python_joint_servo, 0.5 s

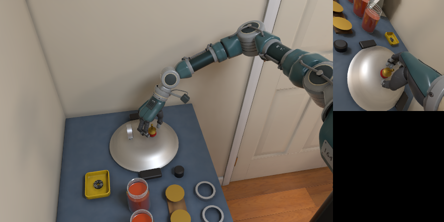R joints 48 80 -71 85 112 -37 -45, 500 -426 83, 0 0 -100, 85 53 0, 46, tips 15 16 124, 24 77 125, 7 77 125, -10 40 66, -21 39 59. Torso joints 774. Base. Camera 584 342 944, -13 -70 -70, -98 18 0
arm.servo_j([0.843, 1.392, -1.241, 1.484, 1.948, -0.639, -0.780])
arm.gripper.move(0.046)
arm.move_thumb(0.015, 0.016, 0.124)
arm.move_index(0.024, 0.077, 0.125)
arm.move_middle(0.007, 0.077, 0.125)
arm.move_ring(-0.010, 0.040, 0.066)
arm.move_little(-0.021, 0.039, 0.059)
torso.move(0.774)
base.move(0.000, 0.000, 0.000)

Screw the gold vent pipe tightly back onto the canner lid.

arm.servo_j([1.003, 1.109, -1.217, 0.988, 2.109, -1.404, -1.814])
arm.move_ring(-0.010, 0.040, 0.065)
arm.move_little(-0.021, 0.039, 0.060)
